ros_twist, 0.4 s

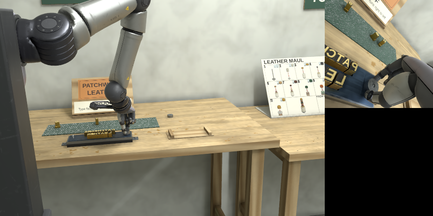R 368 -322 35, 6 -2 -100, 93 -35 7, 12, tips 11 22 105, 13 55 106, 5 37 61, -9 33 55. Base. Camera -750 -312 435, 95 -12 -28, -14 -99 -3

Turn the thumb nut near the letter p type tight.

twist: {linear: {x: 0.000, y: 0.001, z: 0.000}, angular: {x: -0.01, y: 0.01, z: -1.87}}
gripper: {position: 0.000}
thumb: {thumb_x: 0.005, thumb_y: 0.017, thumb_z: -0.006}
index: {index_x: 0.003, index_y: -0.015, index_z: -0.006}
middle: {middle_x: 0.000, middle_y: 0.001, middle_z: -0.010}
ring: {ring_x: 0.000, ring_y: 0.000, ring_z: -0.004}
cmd_vel: {linear: {x: 0.000, y: 0.000}, angular: {z: 0.000}}
